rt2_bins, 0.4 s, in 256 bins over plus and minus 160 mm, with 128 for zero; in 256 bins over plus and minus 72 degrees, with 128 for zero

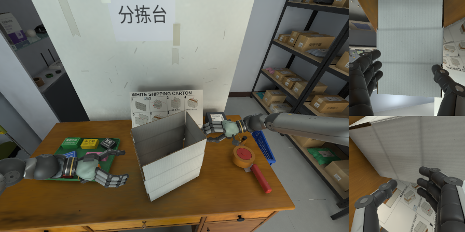R 592 -260 174, 19 89 -41, 6 41 91, 37, tips 0 -28 145, 23 31 148, 0 27 147, -23 27 147. L 492 120 194, 10 -90 -42, 99 9 6, 97, tips 0 58 145, 23 -56 147, 0 -56 147, -23 -56 147. Base. Head -11 40. Camera 138 -17 719, 75 -15 -65, -19 -98 0

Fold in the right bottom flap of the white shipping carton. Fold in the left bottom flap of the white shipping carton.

0 112 136 197 111 131 154 175 128 128 128 128 128 128 128 128 128 128 128 128 127 134 170 156 98 103 53 128 128 128 128 128 128 128 128 128 128 128 128 128 128 128 128 128
